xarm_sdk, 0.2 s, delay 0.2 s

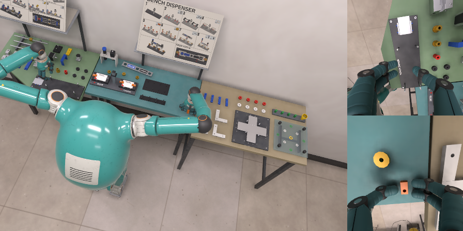R 393 -479 802, 0 -1 -100, -3 -100 1, 23, tips 0 -21 129, 12 19 131, -12 19 131. L 314 406 948, 1 0 -100, 98 -18 1, 30, tips 0 24 146, 12 -23 146, -12 -23 146. Base. Camera -600 -367 2462, 49 -1 -87, 21 -97 13
right.set_servo_cartesian([392.8, -478.8, 802.0, 179.2, 0.1, -1.7])
right.set_gripper_position(156)
right.move_thumb(0.0, -21.0, 129.3)
right.move_index(11.5, 19.4, 130.7)
right.move_middle(-11.5, 19.2, 130.5)
left.set_servo_cartesian([314.3, 406.2, 948.1, 179.7, 0.0, 79.5])
left.set_gripper_position(204)
left.move_thumb(0.0, 24.1, 145.8)
left.move_index(11.5, -23.3, 146.5)
left.move_middle(-11.5, -23.3, 146.5)
base.move(0.0, 0.0, 0.0)

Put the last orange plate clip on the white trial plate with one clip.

right.set_servo_cartesian([392.9, -478.9, 796.3, 179.2, 0.0, -1.7])
right.set_gripper_position(82)
right.move_thumb(0.0, -16.0, 129.3)
right.move_index(11.5, 12.7, 130.4)
right.move_middle(-11.5, 12.9, 130.4)
left.set_servo_cartesian([314.1, 406.0, 948.3, 179.7, 0.0, 79.5])
left.set_gripper_position(201)
left.move_thumb(0.0, 24.0, 145.8)
left.move_index(11.5, -23.3, 146.0)
left.move_middle(-11.5, -23.3, 146.0)
base.move(0.0, 0.1, 0.0)
